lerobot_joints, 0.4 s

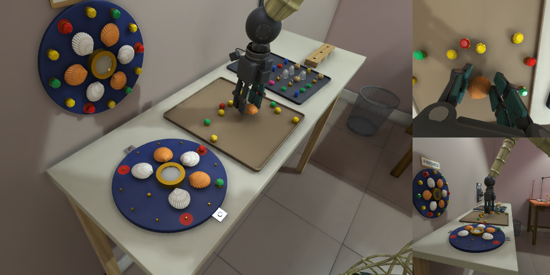R joints 134 9 3 107 -19 -28 52, 720 -260 49, 0 0 -100, -63 -77 0, 45. Torso joints 626. Base. Camera 630 418 523, 21 -70 -69, -93 -35 6
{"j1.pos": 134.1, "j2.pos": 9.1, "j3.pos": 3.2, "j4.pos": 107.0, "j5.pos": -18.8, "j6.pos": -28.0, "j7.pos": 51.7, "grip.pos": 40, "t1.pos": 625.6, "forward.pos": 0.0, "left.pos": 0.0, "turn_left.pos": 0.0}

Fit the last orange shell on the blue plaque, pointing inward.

{"j1.pos": 134.4, "j2.pos": 7.6, "j3.pos": 10.7, "j4.pos": 104.2, "j5.pos": -24.1, "j6.pos": -33.2, "j7.pos": 39.9, "grip.pos": 32, "t1.pos": 625.5, "forward.pos": 0.0, "left.pos": 0.0, "turn_left.pos": 0.0}
